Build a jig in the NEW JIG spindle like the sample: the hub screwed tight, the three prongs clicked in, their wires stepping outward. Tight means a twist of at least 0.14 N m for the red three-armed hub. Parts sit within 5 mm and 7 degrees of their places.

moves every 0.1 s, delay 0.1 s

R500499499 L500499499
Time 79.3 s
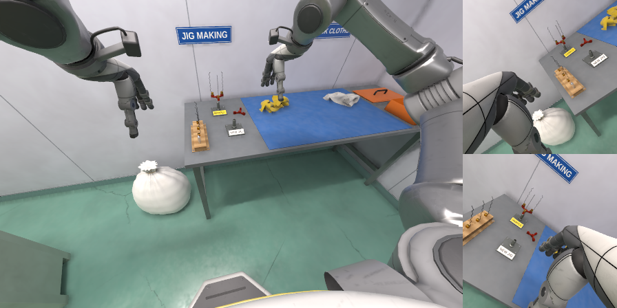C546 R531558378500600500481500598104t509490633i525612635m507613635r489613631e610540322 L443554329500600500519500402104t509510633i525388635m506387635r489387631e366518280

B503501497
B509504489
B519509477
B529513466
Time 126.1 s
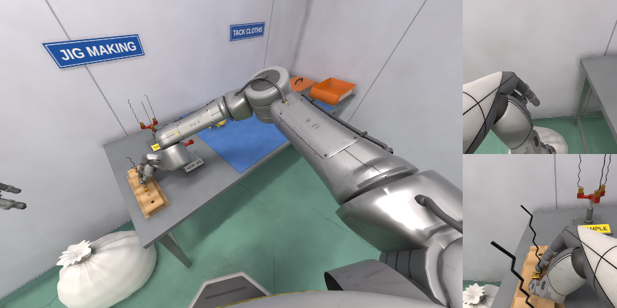C546 R407629339443575467450499586006t516535634i517567635m507547580r489543571e522545338 L348600302531592525583487446049t511494634i516404636m507453580r489457571e354517195

Ri500495500
Rt501504500i501495500
Rt500500499i500498500
Rt501506498i501495498m500500499r500500499
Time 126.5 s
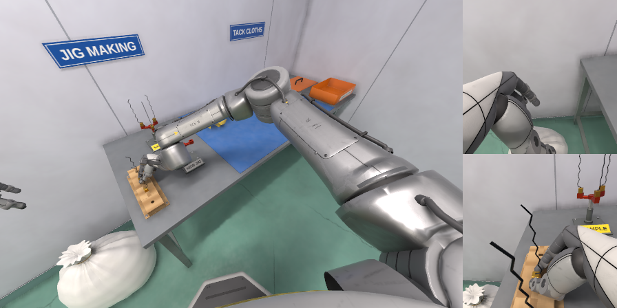C546 R408629339443575467450499586001t516537634i517563636m507547580r489543571e522545338 L348600302531592526583487447049t511494634i516404636m507453580r489457571e354517195

R501498499t501511497i502490496m500500497r500500497
R501491499t501513497i502489496m500500496
R502483499t501508498i501494498r500500497
R508478497t500506498i500495498m500500497r500500497
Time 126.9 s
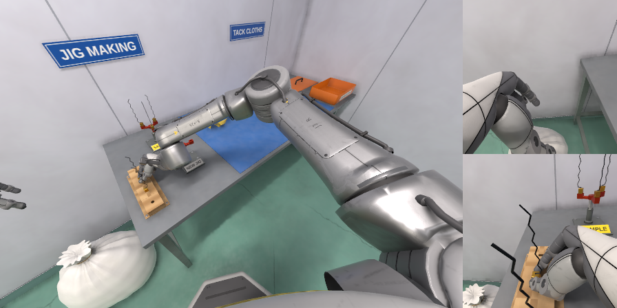C546 R408628339443575467450499586000t516538634i518561635m507547578r489544569e522544338 L348600302531592525583487447049t511494634i516404636m507453580r489457571e354517195

R517480496500501500500t500505498m500500497r500500497
R531488495500503500500t500505498m500500497r500501497
R543498493499504500500t501506498m500500497r500501497
R551502494499504501500t501508498i501493498m500500497r500501497
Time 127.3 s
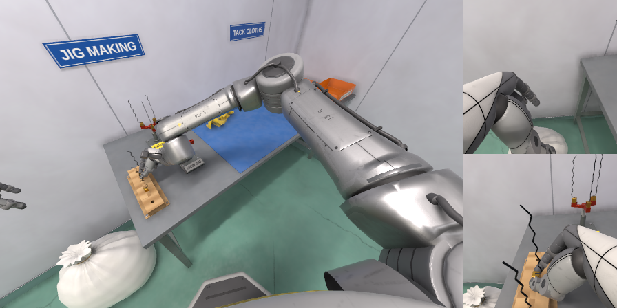C546 R414621338442575469452499588001t516538634i517562635m507547574r489544565e530539340 L348600302531592526583487446049t511494634i516404636m507453580r489457571e354517195

R554501496499504501500t501510497i501492497m500500497r500501497
R554496503500503500500t501511497i502490497m500500497
R551490512501503500500t501512496i502488496m500501497r500501498
R545484523501502500500t501513496i502487496r500501499e542478496
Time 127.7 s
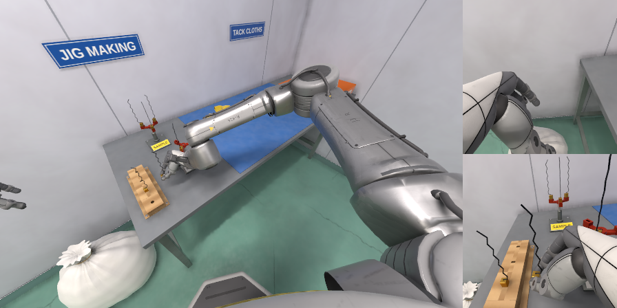C546 R436621337439574472457499590000t517538634i517562635m507547571r489545562e552544343 L348600302531592525583487446049t511494634i516404636m507453580r489457571e353517195

R539480531501501500500t501513496m500501498r500501499e532467493
R533476537502500500500t501513496e523460491
R530475539503500499500t501509497i502492497
R528473540503501499500t501508498i501494498
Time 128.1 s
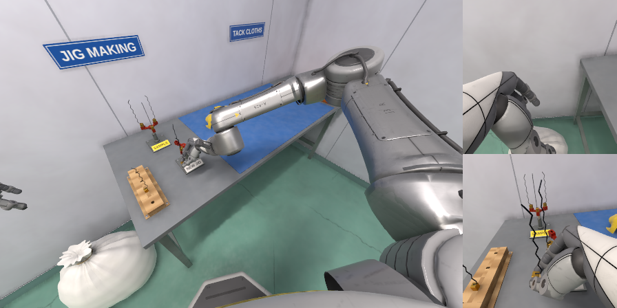C546 R452614350439575475459497591000t517538634i517561635m507548568r489546560e568533340 L348601302531592525583487447049t511494634i516404636m507453580r489457571e353517195

R525474540t501506498i501496498m500500501
R512478541501500500500r500500501
R498482540501500500500i501494498m500500502
R486491531
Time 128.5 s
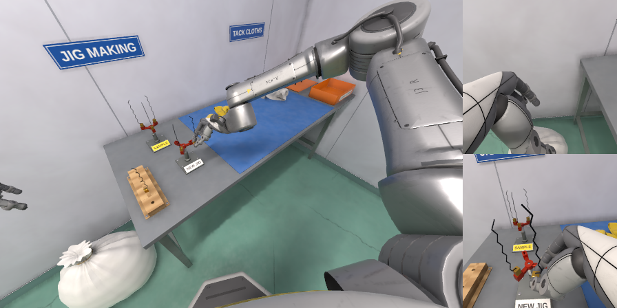C546 R461604368439576478460494591001t517538634i518562635m507548569r489546560e568516336 L348601302531592526583487447049t511494634i516404636m507453580r489457571e353517196

R481500521r500499501
R484510511t501507498i501492497
R491513505t501509498i501491497m500500499r500500499
R497510502t501510497i501489496
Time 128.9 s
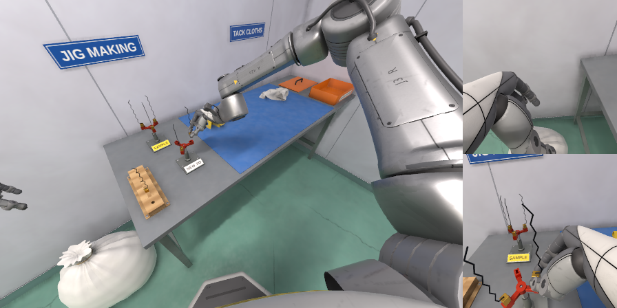C546 R455604378439576478460494591001t517538634i518562635m507548570r489546562e554512335 L348601302531592525583487447049t511494634i516404636m507453580r489457571e354517195

Rt501506499i501494499m500500498
R501501498t501505499i501495499m499500500
Rm500500501r500500501
hold
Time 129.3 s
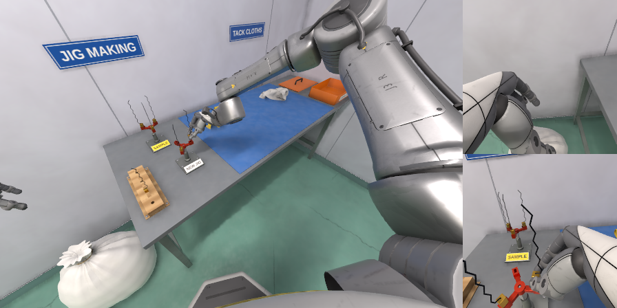C546 R454606379439576478460494591001t516538634i518562636m507548568r489546560e553515336 L348601302531592525583487447049t511494634i516404636m507453580r489457571e353517195

Rr500499502
hold
R501499499500498500500
R502500499500496499500
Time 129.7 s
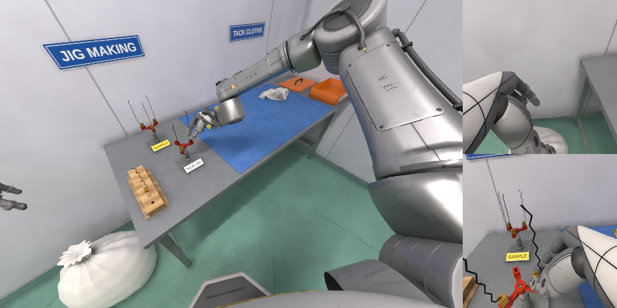C546 R454607378439576478460494591001t516538634i518562636m507548570r489545562e553515337 L348601302531592525583487447049t511494634i516404636m507453580r489457571e353517195

R502502499
R501504499500499500500
R501505500
R502505500
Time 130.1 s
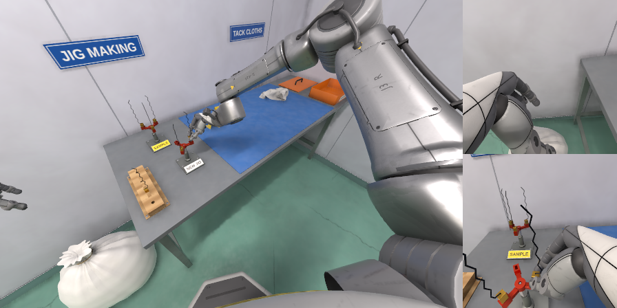C546 R454608379440577476457495590001t516538634i518562636m507548570r489545563e551515336 L348601302531592526583487447049t511494634i516404636m507453580r489457571e353517195

hold
hold
R501499499
hold
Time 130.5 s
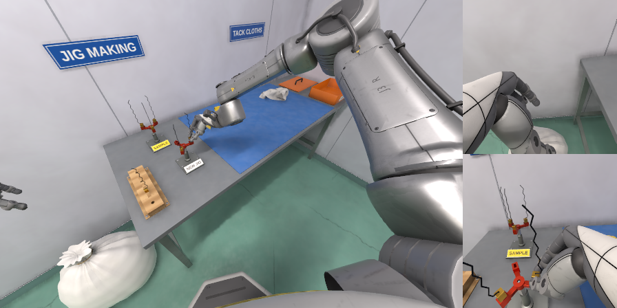C546 R454609379440577476457495590001t516538634i518562636m507548570r489545563e551516337 L348601302531592525583487446049t511494634i516404636m507453580r489457571e353517195

Rt501504499i500496499
R501501499501499500500t500501500i500499500
R501502499t500499500i500501500
R501502499501499501500
R501499499t500499500i500501500
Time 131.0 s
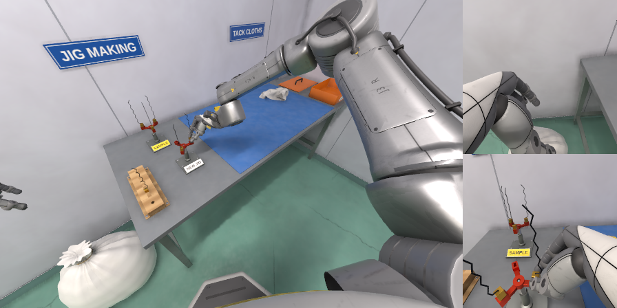C546 R454610379441577476456494589002t516537634i517563636m507548570r489545563e552517337 L348601302531592525583487447049t511494634i516404636m507453580r489457571e353517195

R501493499500495500500t500499500i500501500
R500487499499491499500t500497500i500503500
R500489499499493499500i500503500
Ri499503500m500499503r500499503
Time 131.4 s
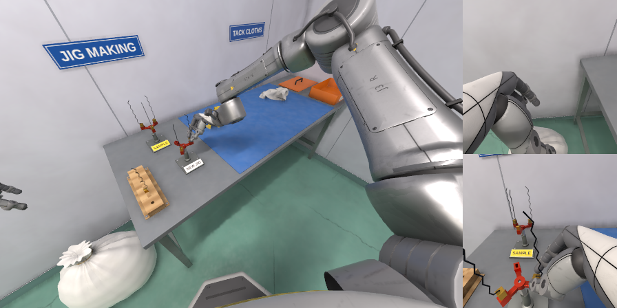C546 R454608378442577472450494586005t516535634i518564636m507548570r489545563e548514336 L348601302531592525583487447049t511494634i516404636m507453580r489457571e353517195

Ri499502500m500498504r500499505
Rm500500503r500499506
R501499500m500498505r500499505
Rr500499504
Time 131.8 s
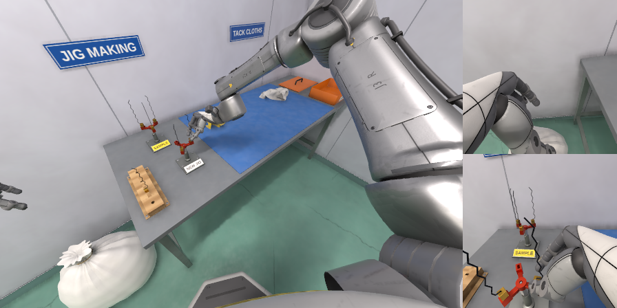C546 R454607379443577470448495585007t516533634i517567636m507547573r489544567e546512335 L348601302531592525583487447049t511494634i516404636m507453580r489457571e353517195

Rt500504500i500495500m499500506
Rt501505500i501494500
Rt501505500i501494500
Rt501505500i501493500
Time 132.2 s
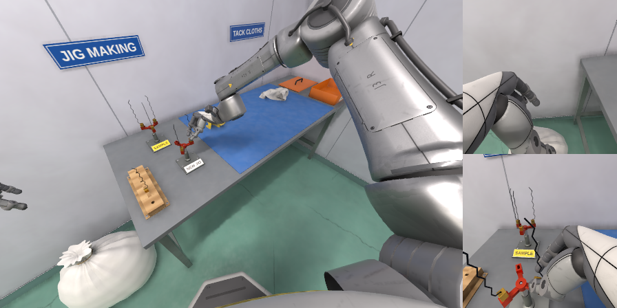C546 R454607379443577470448495585003t516536634i517564636m507546579r489543571e546512335 L348601302531592526583487447049t511494634i516404636m507453580r489457571e353517195

Rt501504500i501494500m500500501
Rt501504500i501494499
Rt501504500i500496499
Rt501504500
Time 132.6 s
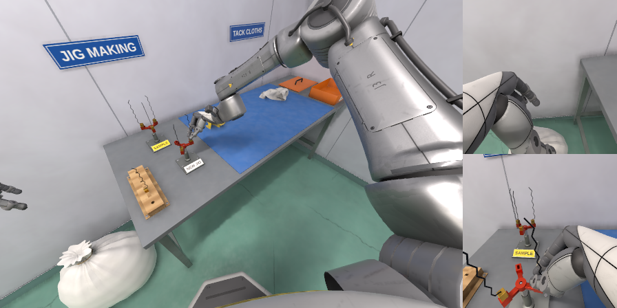C546 R454607379443577470448495585000t517541634i518557636m506547580r489543571e546512335 L348601302531592525583487447049t511494634i516404636m507453580r489457571e353517195

R501500499t500504499i500496499
Rt502516494i503482493m500500497r500501498
R502502500t502521491i504477490r500500497
R502505502t501512495i502486495m500500496r500500497
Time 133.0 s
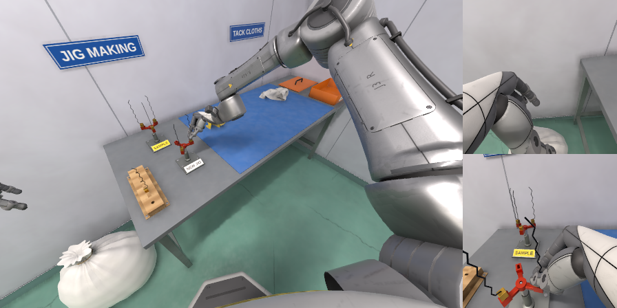C546 R454607379443577470448495585000t517544634i518555636m506547580r489543571e546512335 L348601302531592525583487447049t511494634i516404636m507453580r489457571e353517195

R502507503t501503499i501496499m500500497r500500497
R502509503t501516494i503483493m501500497r500500497
R502511502t504530485i507469482m501500497r500500497
R502513501500500500500t505537479i509461475m500500497r500501497
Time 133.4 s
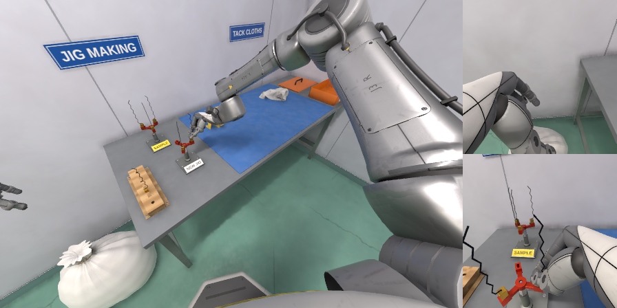C546 R454609380443576470448494585000t518546633i518554635m507547575r489544567e545514336 L348601302531592526583487446049t511494634i516404636m507453580r489457571e353517196

R502514501t505537479i508461475m500500497r500501497
Rt505536479m500500497r500501497
R502511500t505536479m500500497r500501497
R502506500t505535479m500500497
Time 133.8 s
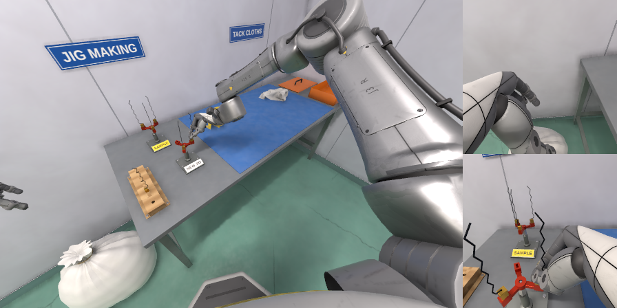C546 R453609381442576470448494585000t518547633i518555636m507547572r489544563e545516338 L348601303531592526583487446049t511494634i516404636m507453580r489457571e353517197

R502501499t505535480m500501498r500501499
R502497498t505535480m500501498r500502499
R502495497t505535479
R502495497t505536479m500501499
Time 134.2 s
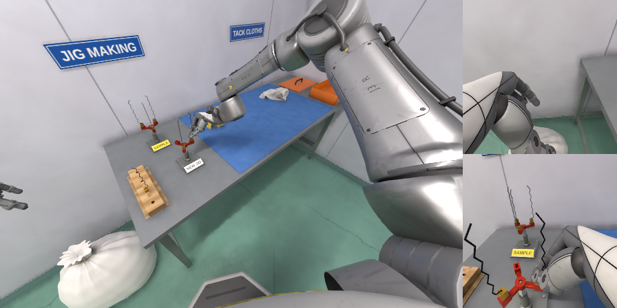C546 R454609380443576470448495585000t518547633i518556636m507548569r489546561e546514336 L348601303531592525583487447049t511494634i516404636m507453580r489457571e353517196

Rt503530485i507465481m500501499
Rt502522490i505472486m500501499r500500499
Rt502522490i505473487
R501499499t501518492i504476489m500500501r500499500
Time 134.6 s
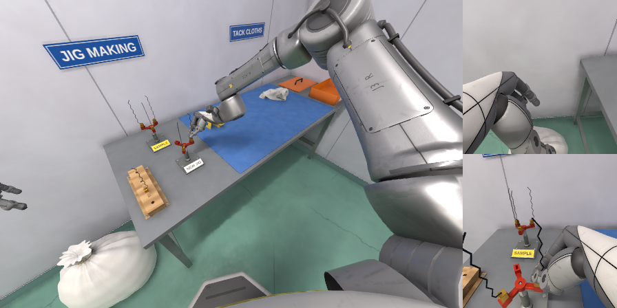C546 R454608380443576470448494585000t518547633i518556636m507549567r489547560e546513336 L348601302531592526583487447049t511494634i516404636m507453580r489457571e353517195

R501498499t499503497i501493496m500499505r500498505
Rt497486501i499513500m500499508r500498507
R501498499t497480501i498520500m500497510r500498510
Rm500497506r500498507
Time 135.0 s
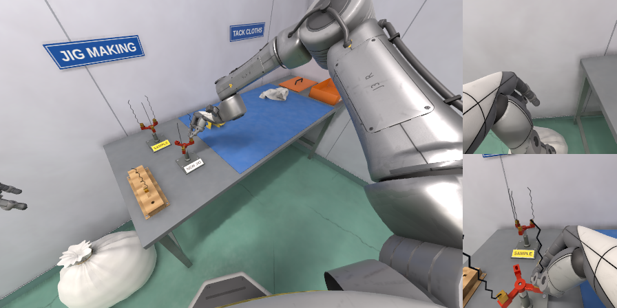C546 R454607380443576470448494585000t518544633i518557635m507548572r489545564e546513335 L348601302531592525583487447049t511494634i516404636m507453580r489457571e353517195

Rm500500505r500499505
R502502499m500500502
R502508499m500501502
R501512499
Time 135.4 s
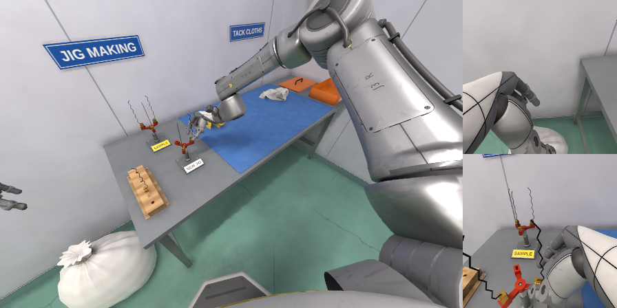C546 R454608380443576470448495585019t515526634i517576636m507547579r489543571e546513336 L348601302531592526583487447049t511494634i516404636m507453580r489457571e353517195

R501512499
R503508497
R506503493
R510500489
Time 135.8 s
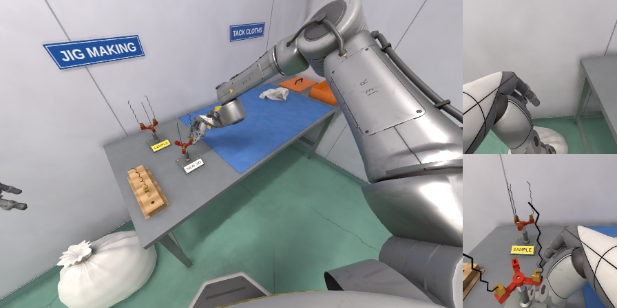C546 R454612379443576470448495585020t514525634i517576636m507547580r489544571e547517337 L348601302531592525583487447049t511494634i516404636m507453580r489457571e353517195

R513499486
R513499484
R511499481
R506499478
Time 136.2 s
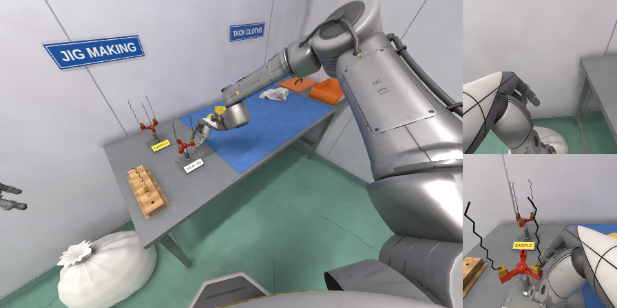C546 R458613374443577470448494585020t514525634i517576636m507547580r489544571e555518337 L348601302531592526583487446049t511494634i516404636m507453580r489457571e353517195

R500499476
R496499477
R492500480
R490500484
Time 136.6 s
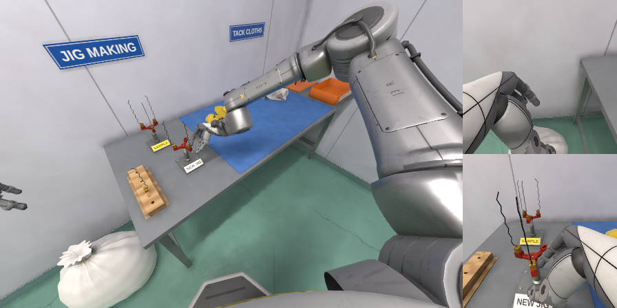C546 R459612365443577470448494585020t514525634i517576636m507547580r489544571e562520338 L348601302531592526583487446049t511494634i516404636m507453580r489457571e353517195

R490500488
R497498492
R508495494
R514492490
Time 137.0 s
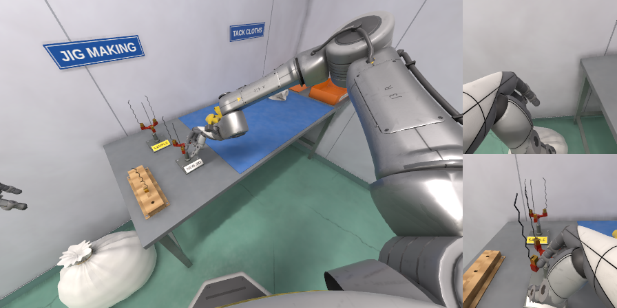C546 R455612360443577470448495585020t514525634i517576636m507547580r489544571e563523338 L348601302531592525583487447049t511494634i516404636m507453580r489457571e353517195

R513490481
R499493472499499500500e506501499
R479500467499498500500
R464506466498497499500
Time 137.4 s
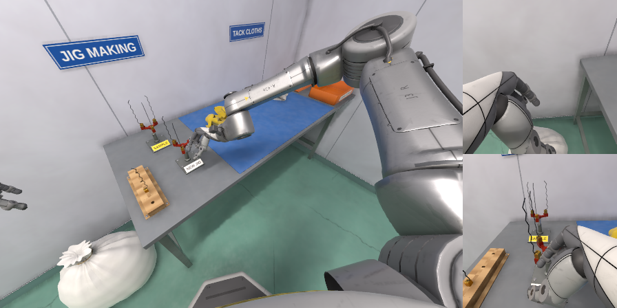C546 R458609353443576470448495585020t514525634i517576636m507547580r489544571e569523337 L348601302531592525583487446049t511494634i516404636m507453580r489457571e353517195

R459510467497496499500
R459513470497496499500
R459516473498497500500
R461517479499498500500e460523504
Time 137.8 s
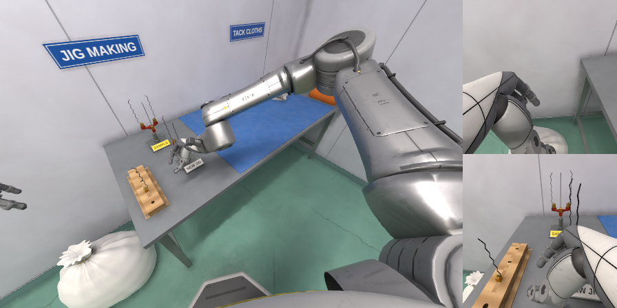C546 R442613339446576464443499582020t514525634i517576636m507547580r489544571e556529341 L348601302531592525583487447049t511494634i516404636m507453580r489457571e353517195

R465517484499499500500e461520501
R471514489e467516499
R478512493e476516499
R487507496
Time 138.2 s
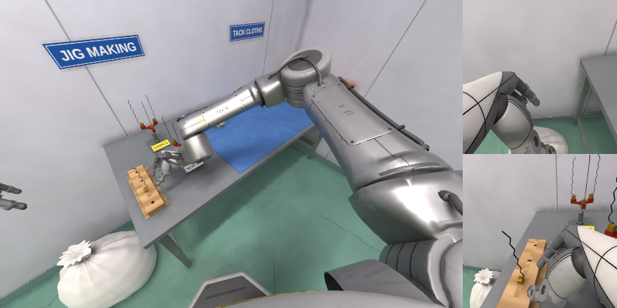C546 R426620332447576461441501581020t514525634i517576636m507547580r489544571e540537342 L348601302531592525583487447049t511494634i516404636m507453580r489457571e354517195

hold
hold
hold
hold
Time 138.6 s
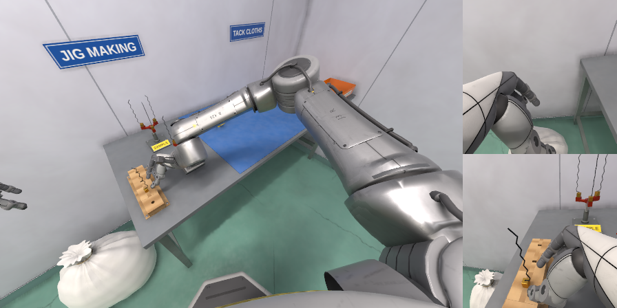C546 R422623332447576461441500581020t514525634i517576636m507547580r489544571e537540342 L348601302531592525583487447049t511494634i516404636m507453580r489457571e353517195

R497503497t501504500i500495500
R494508495t501505500i500494500
R492512493t501505500i500494500
R492513493t501504500i500494500
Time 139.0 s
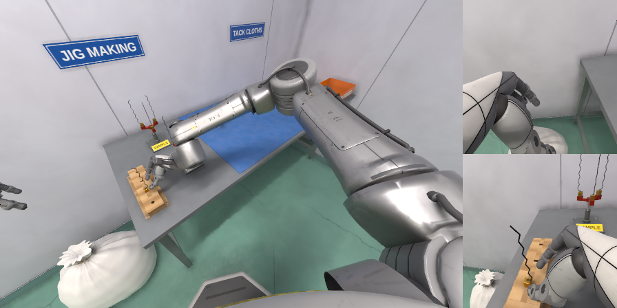C546 R421624331447576461441500581015t515528634i517573636m507547580r489544571e536542342 L348601302531592525583487447049t511494634i516404636m507453580r489457571e353517195

R493511493t500504500i500494500
R494509493i500493500
R497505496t501504500i501493499
Rt501504500i501493499
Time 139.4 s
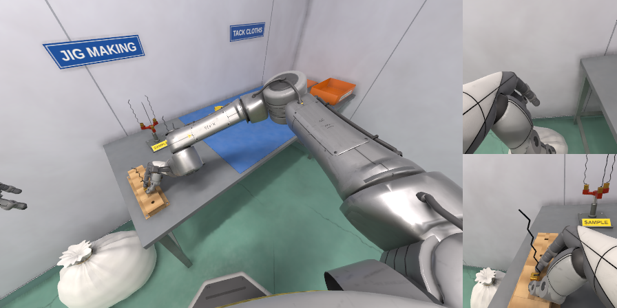C546 R417630328447576461441500581007t516533634i517566636m507547580r489544571e533549341 L348601302531592525583487447049t511494634i516404636m507453580r489457571e353517195

R501499499t501504500i501494500
Rt500502500i500499500
Rt500505498i500496498r500500499
R501500499500500501500t501509497i502491496m500500497r500500497
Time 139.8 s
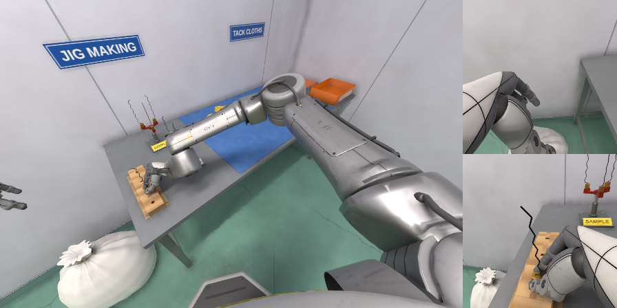C546 R417630328447576462441500581002t516535635i517561636m507547580r489544571e532549341 L348601302531592526583487447049t511494634i516404636m507453580r489457571e353517195

Rt500506498i501494498
R501499499t500506499i501494498m500500496r500500497
Rt500505499m500500497r500500497
R501497499t500505499m500500497r500500497
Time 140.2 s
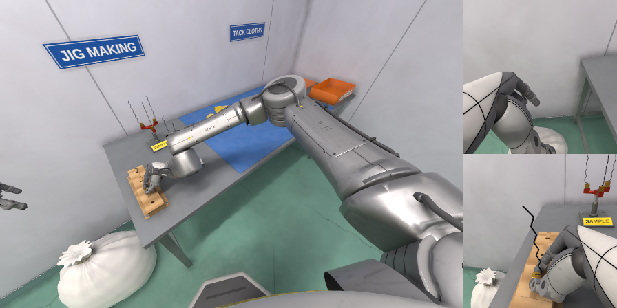C546 R417630328446575461442500581001t516536634i518560635m507547577r489544568e533550341 L348601302531592525583487447049t511494634i516404636m507453580r489457571e353517195

R501491499t500506498m500500497r500500497
R502483500t500506498m500500497r500501497
R507477501
R514475504t500506498m500501497
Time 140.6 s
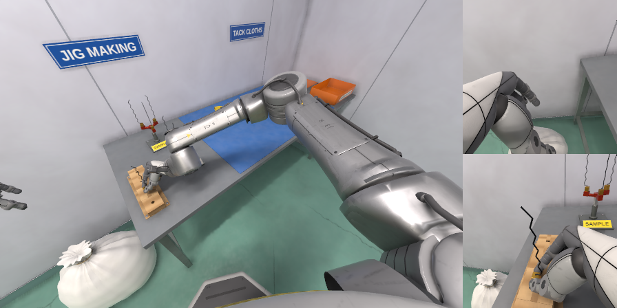C546 R417627328446575462442500581001t516536634i517560635m507547573r489544564e533547341 L348601302531592525583487447049t511494634i516404636m507453580r489457571e354517195

R526477509500499500500
R537482514501499500500
R545483518501498500500t500507499i501493498r500501499e535470499
R549483520t500509498i501492497m500500499r500501498e533463495
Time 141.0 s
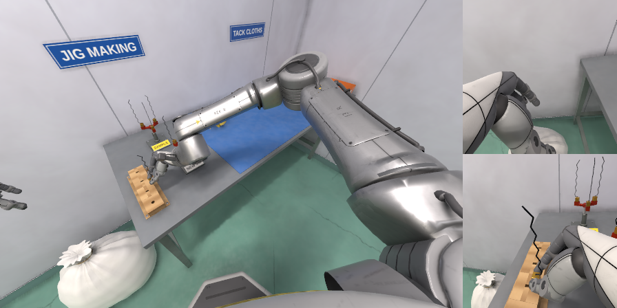C546 R427618332447576462441499581002t516536634i517560635m507548571r489545563e543537342 L348601302531592526583487446049t511494634i516404636m507453580r489457571e354517195

R548483522500498500500t501510497i502490496m500500498
R546484525501498500500t501512497i502489496r500501498
R542484532501498499500t501513496i502488496
R536486539501497499500t501514496i502487495m500500499
